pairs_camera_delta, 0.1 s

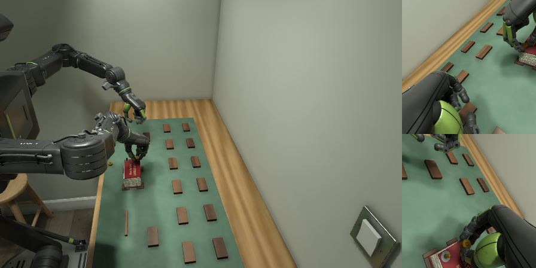R -249 88 1124, -6 84 53, 68 -36 64, 8, tips 13 35 124, 24 57 125, 6 58 125, -10 43 56, -22 42 51. L -292 -44 1278, -11 93 35, -96 -20 20, 9, tips 18 -30 107, 18 -64 108, 7 -43 74, -10 -40 66, -21 -39 59. Base. Camera 1587, 6 -84 -53

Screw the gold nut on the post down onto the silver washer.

R: position x=-2 y=-1 z=+3 rotation rx=-1.4 ry=+19.4 rz=+12.3 grip=-8 thumb thumb_x=+5 thumb_y=+14 thumb_z=-5 index index_x=-1 index_y=-6 index_z=-2 middle middle_x=-1 middle_y=-7 middle_z=-3 ring ring_x=+0 ring_y=+0 ring_z=+0 little little_x=+0 little_y=+0 little_z=+0 | L: position x=+0 y=+0 z=+1 rotation rx=-0.1 ry=+0.0 rz=-0.1 grip=+1 thumb thumb_x=+0 thumb_y=+0 thumb_z=+1 index index_x=+0 index_y=+0 index_z=+0 middle middle_x=+0 middle_y=+0 middle_z=+0 ring ring_x=+0 ring_y=+0 ring_z=+0 little little_x=+0 little_y=+0 little_z=+0 | base forward=+0 left=+0 turn_left=+0.0
